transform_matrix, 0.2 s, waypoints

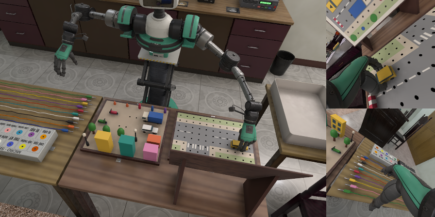R 460 -422 1024, 1 0 -100, 98 -17 1, 96, tips 15 -12 123, 21 106 124, 4 106 125, -13 107 122, -28 104 102. L 612 580 842, 0 0 -100, -100 -3 0, 37, tips 14 -21 124, 23 -73 125, 6 -73 126, -10 -43 56, -22 -42 51. Base. Camera 1331 264 1790, -67 -10 -73, -21 98 5
right matrix: 0.174 0.985 0.011 0.460 0.985 -0.174 -0.002 -0.422 0.000 0.011 -1.000 1.024; gripper: 0.096; thumb: 0.015 -0.012 0.123; index: 0.021 0.106 0.124; middle: 0.004 0.106 0.125; ring: -0.013 0.107 0.122; little: -0.028 0.104 0.102
left matrix: 0.029 -1.000 0.002 0.612 -1.000 -0.029 -0.001 0.580 0.001 -0.002 -1.000 0.842; gripper: 0.037; thumb: 0.014 -0.021 0.124; index: 0.023 -0.073 0.125; middle: 0.006 -0.073 0.126; ring: -0.010 -0.043 0.056; little: -0.022 -0.042 0.051
base: 0.000 0.000 0.000

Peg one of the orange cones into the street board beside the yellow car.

right matrix: 0.174 0.985 0.011 0.460 0.985 -0.174 -0.003 -0.422 -0.001 0.011 -1.000 1.024
left matrix: 0.030 -1.000 0.003 0.610 -1.000 -0.030 -0.001 0.572 0.001 -0.003 -1.000 0.860; gripper: 0.044; thumb: 0.014 -0.017 0.124; index: 0.023 -0.075 0.125; middle: 0.006 -0.076 0.126; ring: -0.010 -0.042 0.061; little: -0.021 -0.040 0.055
